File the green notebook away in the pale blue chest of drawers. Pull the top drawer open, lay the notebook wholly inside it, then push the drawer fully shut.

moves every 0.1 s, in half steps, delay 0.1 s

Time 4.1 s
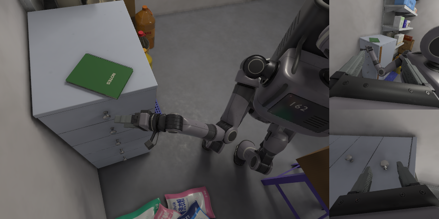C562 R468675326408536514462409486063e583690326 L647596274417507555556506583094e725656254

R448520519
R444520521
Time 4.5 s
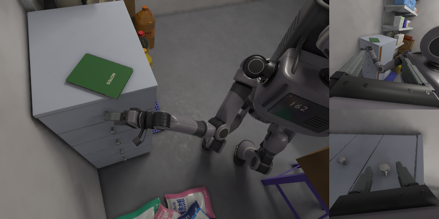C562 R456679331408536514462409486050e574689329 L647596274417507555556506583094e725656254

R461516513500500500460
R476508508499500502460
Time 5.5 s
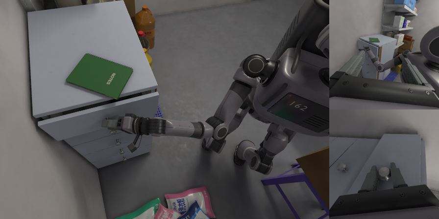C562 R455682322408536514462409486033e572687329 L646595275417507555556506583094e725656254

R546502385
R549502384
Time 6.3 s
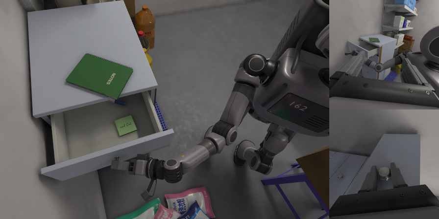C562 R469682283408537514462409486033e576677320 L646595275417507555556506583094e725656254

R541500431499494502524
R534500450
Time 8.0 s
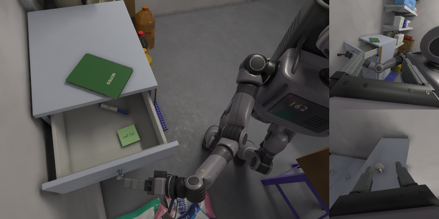C562 R484670269408538510461409486057e583670313 L646596274417507555556506583094e725656254

R495392511498496492500
R493396519496496491500
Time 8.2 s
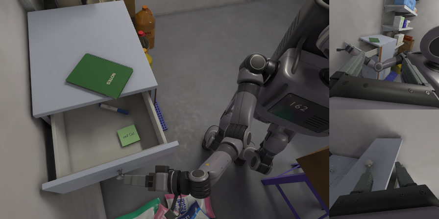C562 R485658270409541508459410486054e583664312 L647596274417507555556506583094e725656254

R482412543496496491500e493446493
R471434569496494491497
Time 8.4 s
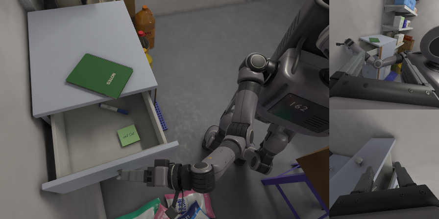C562 R484646272410544506456411486054e582657310 L647596274417507555556506583094e725656254

R462462587495494492500
R458486597495496492500
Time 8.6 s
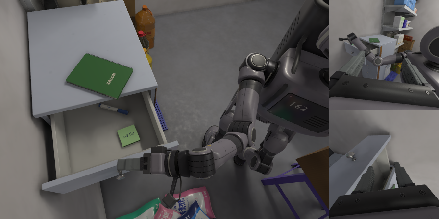C562 R481639279412547503453413487051e581653310 L647596274417507555556506583094e725656254

R458498601498496492500
R457500603498496492500
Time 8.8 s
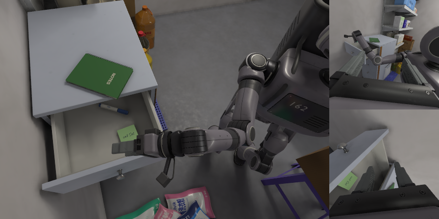C562 R476637290413549500451414488051e579652310 L647596274417507555556506583094e725656254

R457498603497496493500
R458498601497496493497
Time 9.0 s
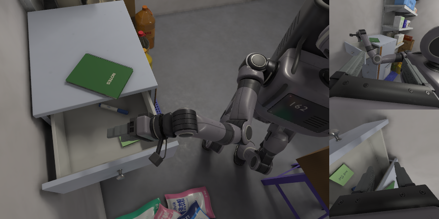C562 R472637301415552499448415488051e576652311 L647596274417507555556506583094e725656254

R458500601497496493500
R458500601496496491500
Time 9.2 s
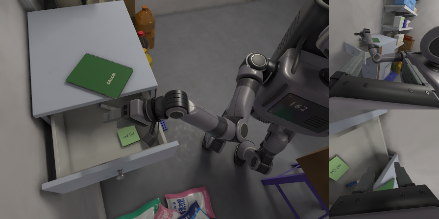C562 R467636312416554496447416488051e572650313 L647596274417507555556506583094e725656254

R457498603496496491496
R457498603497496493495
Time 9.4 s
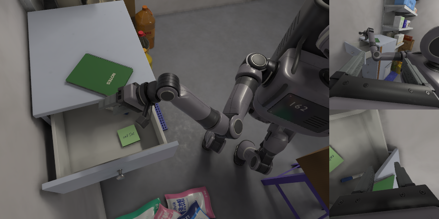C562 R463636323418556494444418488050e566648316 L647596274417507555556506583094e725656254

R458498601497496493500
R458498601498496492500
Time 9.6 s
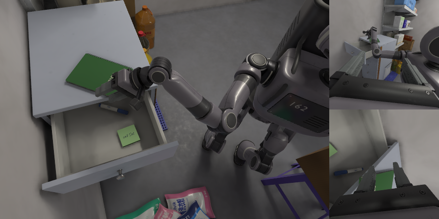C562 R458636334419559492442419489045e560645320 L647596274417507555556506583094e725656254

R458498601496496491500
R459500599495496492500
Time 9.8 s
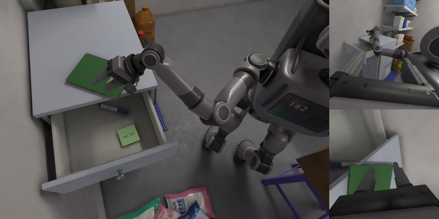C562 R454636345421561490440421488045e553641325 L647596274417507555556506583094e725656254

R463502581496496495500
R468510558498498496500
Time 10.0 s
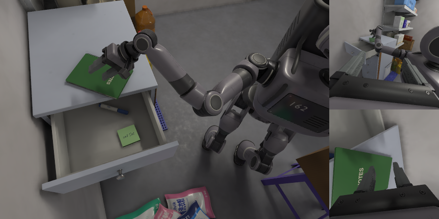C562 R449636356423563488438422489045e546637332 L647596274417507555556506583094e725656254

R476522530
R483532508
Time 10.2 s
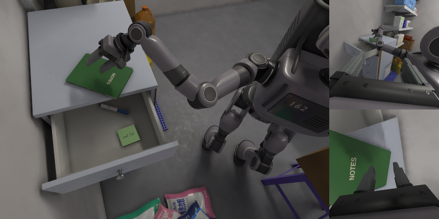C562 R446637363425564486437423489045e542635338 L647596274417507555556506583094e725656254

R492524497
hold
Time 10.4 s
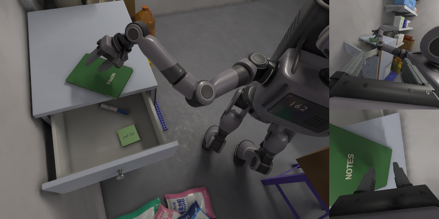C562 R444640364425564486437423489045e541637339 L647596274417507555556506583094e725656254

R500500500
hold
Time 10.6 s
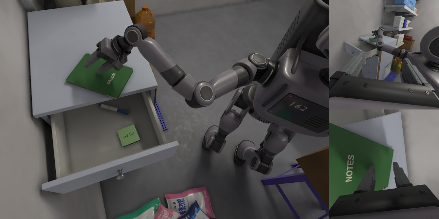C562 R444641364424564486437423489045e542637339 L646596274417507555556506583094e725656254

R500502500
R500514500
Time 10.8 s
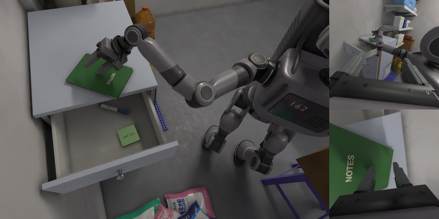C562 R443641364424564486437423489045e541637339 L647596274417507555556506583094e725656254

R501524498
R500526500
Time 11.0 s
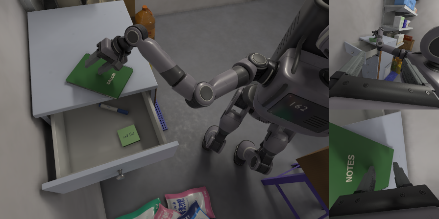C562 R444642364424564486437423489045e542638338 L647596274417507555556506583094e725656254

R500524500
R498522499502498497500
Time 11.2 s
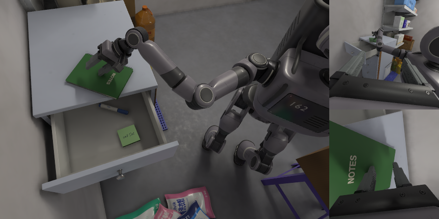C562 R444644364424563486438422489043e542639338 L647595274417507555556506583094e725656254

R497518498
R494518491
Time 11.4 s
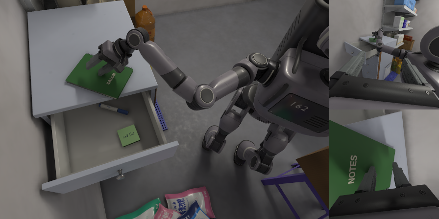C562 R444644364423562486438422489043e542640337 L647596274417507555556506583094e725656254

R489516479
R482516461
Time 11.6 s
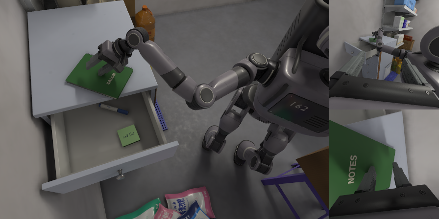C562 R444643364424563487438422489044e542640338 L647596275417507555556506583094e725656254

R475516449
R471514441
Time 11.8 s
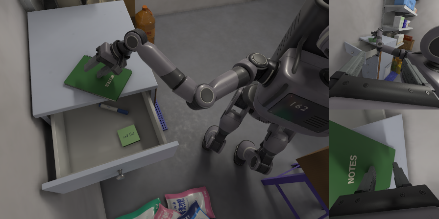C562 R442644360424563486438423489043e542639337 L647596274417507555556506583094e725656254

R466514434
R468514430501500498500
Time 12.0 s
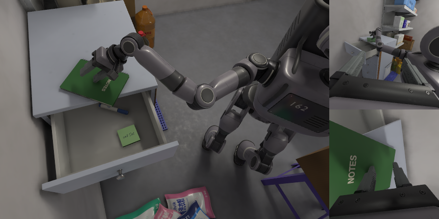C562 R440643355424564486437423489044e542639337 L647596275417507555556506583094e725656254

R473514438
R479516451
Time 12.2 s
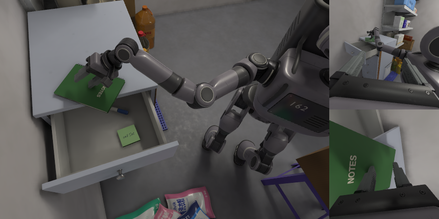C562 R437643348424564487437423489044e542638338 L647596275417507555556506583094e725656254

R483516463
R489514476
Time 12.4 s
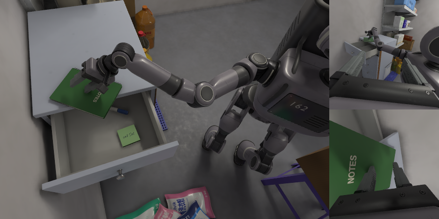C562 R435644343424564487437423489044e541638339 L647595275417507555556506583094e725656254

hold
hold
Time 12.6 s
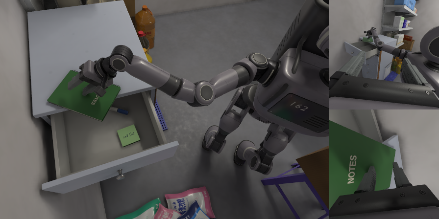C562 R434643341424564487437423489044e541637339 L647595275417507555556506583094e725656254

R498488492500500500500
R506462490500500504510
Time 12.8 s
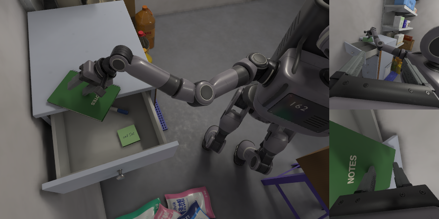C562 R434643341424564487437423489044e541637339 L647595275417507555556506583094e725656254

R532448490498504515500
R558450487495506523519
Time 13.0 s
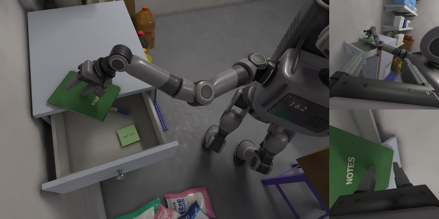C562 R434640340424563487438423489045e542636339 L646596274417507555556506583094e725656254

R572466479496508528500
R578480481496510533514
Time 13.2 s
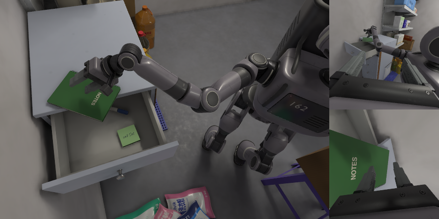C562 R440635338418557488444418492060e547638331 L647595274417507555556506583094e725656254

R581498480495510535500
R577516482495510535509
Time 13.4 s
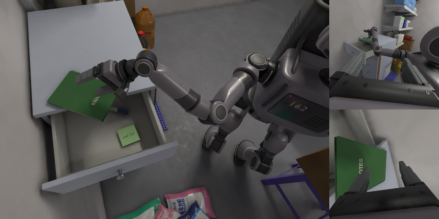C562 R448632336412546490454411495074e555645323 L646596274417507555556506583094e725656254

R573534485496512533500
R571544485496512533504
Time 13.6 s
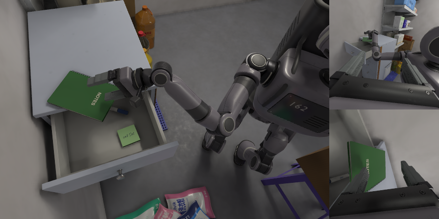C562 R457633334406534493466406498083e565655317 L647596274417507555556506583094e725656254

R561542486496508528500
R546532491498506522500
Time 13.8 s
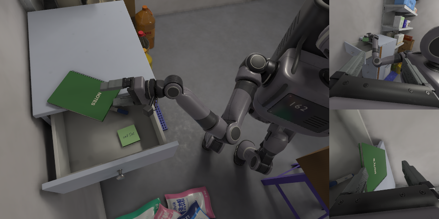C562 R464638333403523497477403500087e575666315 L647596274417507555556506583094e725656254

R527518495499504513500
R510508499
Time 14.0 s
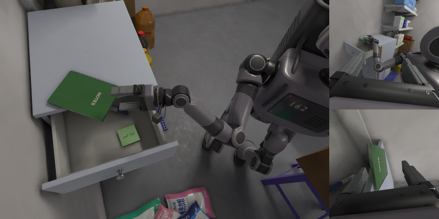C562 R470642332401514499486401502087e583673315 L647596274417507555556506583094e725656254

hold
hold
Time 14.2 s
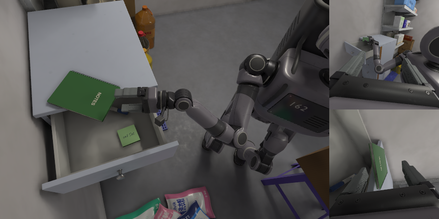C562 R471643331401512499488401502087e585675315 L647596274417507555556506583094e725656254

R496502500500502500500
R478506498500512500500
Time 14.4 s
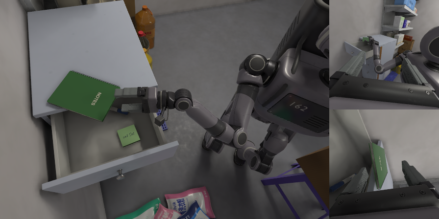C562 R471643331401512499488401502087e585675315 L647596274417507555556506583094e725656254

R458508499501520498497
R442510501500520500500
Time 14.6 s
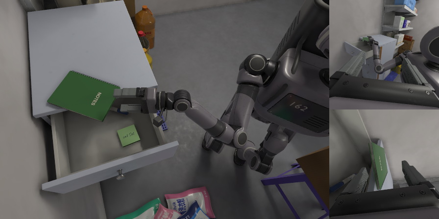C562 R469643331401512503488401503087e584674315 L647596274417507555556506583094e725656254

R435510502500518500500
R443510504
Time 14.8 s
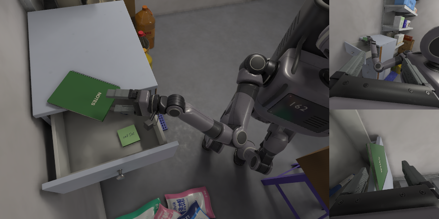C562 R463644331401512511488401503087e581670314 L647596274417507555556506583094e725656254

R457506504500504500489
R476502504
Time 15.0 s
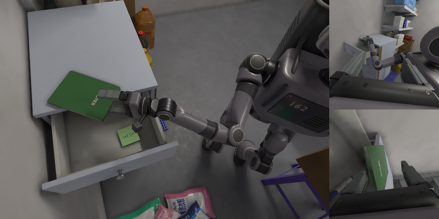C562 R456645332402512515488401504084e576667315 L647596274417507555556506583094e725656254

R493500500
hold
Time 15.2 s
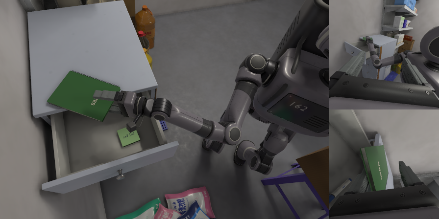C562 R453646332402512516488401504073e574666315 L647596274417507555556506583094e725656254

R500500500500498500460
R500500500500498500460
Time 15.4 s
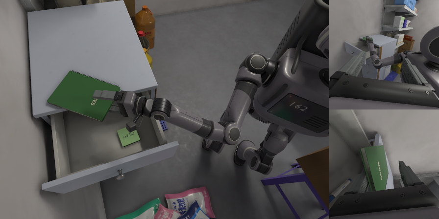C562 R453646332402512516488401504073e574666316 L647596274417507555556506583094e725656254

R501498503500500500460
R502498501500500500467
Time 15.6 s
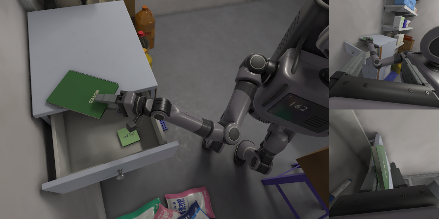C562 R453646332402512515488401504033e574666316 L646596274417507555556506583094e725656254

hold
hold
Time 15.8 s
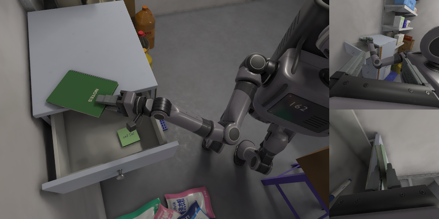C562 R453646332402513515488401504017e574666316 L646596274417507555556506583094e725656254

R501496498
R500478496
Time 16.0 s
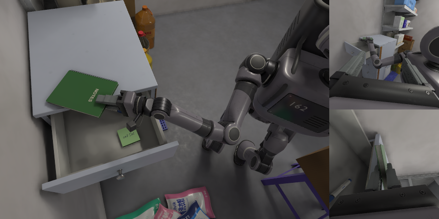C562 R453646332402513515488401504017e574666316 L646596274417507555556506583094e725656254

R506456490
R521448478502490501500
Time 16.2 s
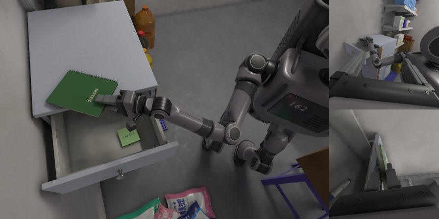C562 R453643332402514515487401504017e574665315 L646596274417507555556506583094e725656254

R536458466502476501500
R545476462501468503500
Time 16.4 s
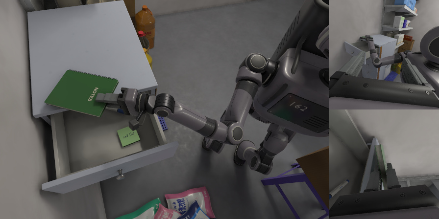C562 R456638329401514509486401504017e574662314 L646596274417507555556506583094e725656254

R551492461502466501500
R552500459500466500500
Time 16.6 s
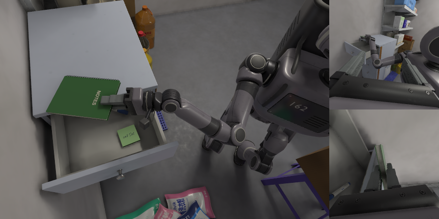C562 R461636325401514496486401502017e577663313 L646596274417507555556506583094e725656254

R552500459500464500500
R548504462501464498500
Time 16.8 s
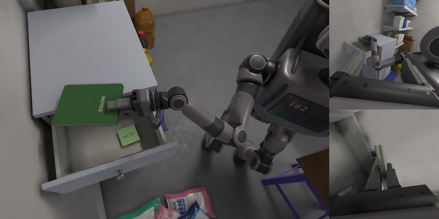C562 R467636320403515483485401500017e580666313 L646596274417507555556506583094e725656254

R541508462502466494500
R523516463503470488500
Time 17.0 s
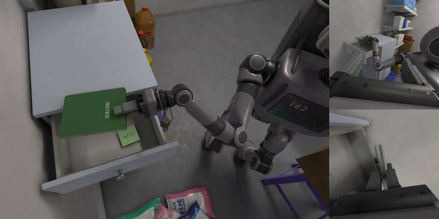C562 R472637316406516470484401498017e581668313 L646596274417507555556506583094e725656254

R503524469505474482500
R479532477509482475500
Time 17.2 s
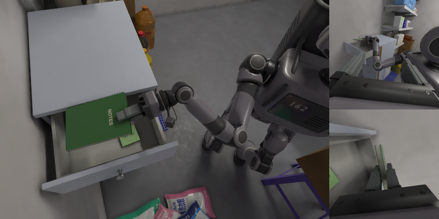C562 R474639312411523460478403494017e580667313 L647596274417507555556506583094e725656254

R461534483511490471500
R452536486509494470500
